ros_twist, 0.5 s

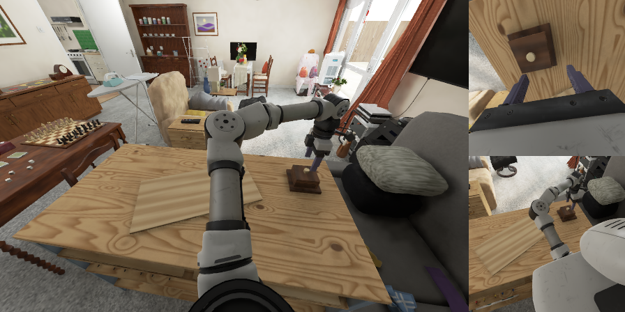R 755 -247 168, 0 0 -100, -100 2 0, 76. Base. Camera 255 9 575, 77 8 -63, 10 -99 0

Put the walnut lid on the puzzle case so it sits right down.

twist: {linear: {x: -0.089, y: 0.043, z: 0.080}, angular: {x: 0.00, y: 0.00, z: 0.00}}
gripper: {position: 0.080}
cmd_vel: {linear: {x: 0.000, y: 0.000}, angular: {z: 0.000}}
